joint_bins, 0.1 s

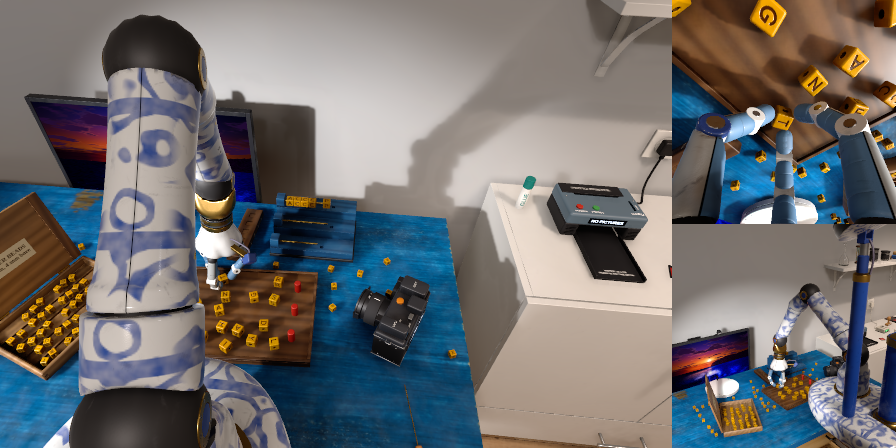R joints -8 46 3 108 6 29 -111, 484 99 35, -5 8 -100, -44 89 9, 23, tips 0 -19 147, 17 10 147, -17 10 147. Torso joints 588. Base. Camera -78 -167 731, 73 3 -68, 7 -100 3

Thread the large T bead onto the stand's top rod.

128 128 128 128 128 128 128 8 128 129 128 127 128 128 128 128 128 128 128 128 128
